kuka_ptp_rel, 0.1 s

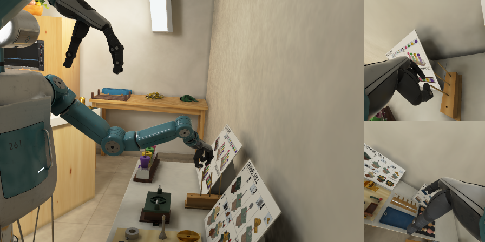R joints 121 32 -60 90 82 -115 54, 438 -177 611, 0 0 -100, 100 0 0, 96, tips 15 -12 123, 21 106 124, 4 106 125. L joints 44 22 1 70 -15 -84 46, 581 502 174, 4 8 -100, -50 -86 -9, 7, tips 18 -31 107, 18 -62 108, 7 -43 74. Torso joints 430. Base. Camera 804 -838 662, -23 95 -21, 96 25 7

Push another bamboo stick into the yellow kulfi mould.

L: PTP_REL {A1 -1.18, A2 -0.01, A3 0.15, A4 0.48, A5 0.13, A6 1.23, A7 0.23}
L: GRIP(6.8)
